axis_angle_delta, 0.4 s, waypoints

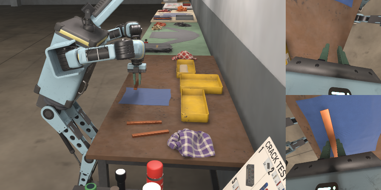R 398 -8 89, 0 0 -100, 100 0 0, 20. L 351 281 164, 1 0 -100, -100 0 -1, 27. Base. Camera 661 -1750 701, -12 92 -37, 99 12 -1

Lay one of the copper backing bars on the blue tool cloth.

right position: -0.1 -0.1 -3.7; rotation: 0.87 0.13 0.47 0.5; gripper: 0.0
left position: 0.0 0.0 0.0; rotation: 0.10 0.98 0.15 0.4
base: 0.0 0.0 0.0
